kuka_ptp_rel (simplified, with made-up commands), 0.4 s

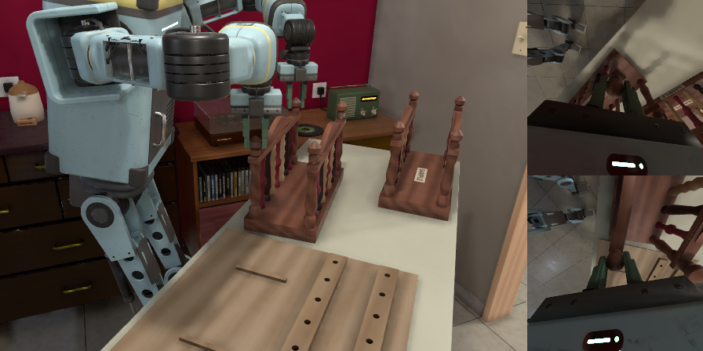R joints 105 47 -97 130 -88 86 167, 327 -177 229, 0 0 -100, 100 8 0, 28. L joints 120 35 -117 107 103 -71 168, 430 166 228, 0 0 -100, 98 22 0, 28. Torso joints 513. Base. Camera 373 -1125 585, -3 91 -42, 100 4 2

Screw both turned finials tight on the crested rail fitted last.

R: PTP_REL {A1 -0.02, A2 0.00, A3 0.01, A4 0.01, A5 -0.01, A6 0.01, A7 0.22}
R: GRIP(0.1)
L: PTP_REL {A1 -0.16, A2 0.07, A3 0.22, A4 0.00, A5 -0.11, A6 -0.17, A7 -1.95}
L: GRIP(0.1)
